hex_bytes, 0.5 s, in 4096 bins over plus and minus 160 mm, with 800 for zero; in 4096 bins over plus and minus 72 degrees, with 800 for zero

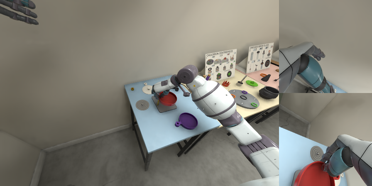R 135 514 494, 4 96 27, -99 0 13, 0, tips 21 48 152, 33 65 155, 9 65 153. L -384 46 458, 73 46 50, 67 -32 -68, 119, tips 21 14 152, 30 -130 154, 6 -130 154. Base. Camera 1516, 0 70 72, 100 0 0

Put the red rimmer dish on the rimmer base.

5027A38DF85A7F6937FFF800800800800800800800800800800800800800800800000800800800800800800800800800800800800
